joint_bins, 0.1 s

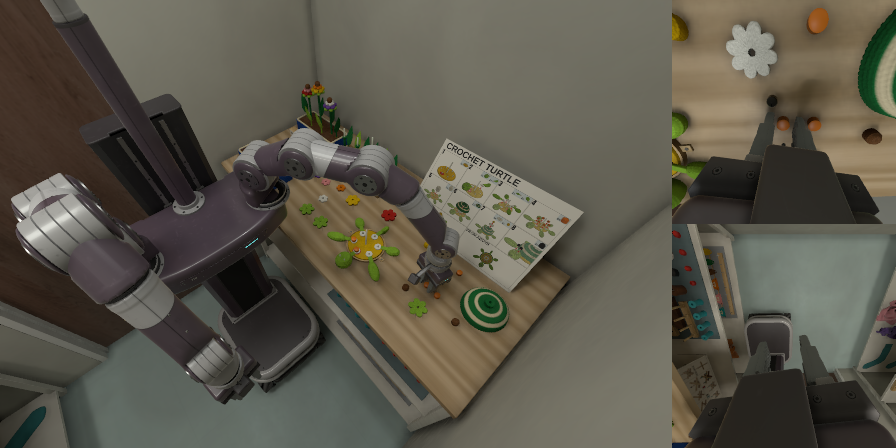R joints -10 13 45 91 0 29 0, 415 -124 122, 1 0 -100, 18 -98 0, 44. L joints 29 63 16 61 0 40 46, 506 434 16, 1 0 -100, 97 -26 1, 28. Torso joints 752. Base. Camera 668 -26 876, -49 37 -79, 65 76 -4

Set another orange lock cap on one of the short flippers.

128 128 128 128 128 128 128 118 128 128 128 128 128 128 128 0 128 128 128 128
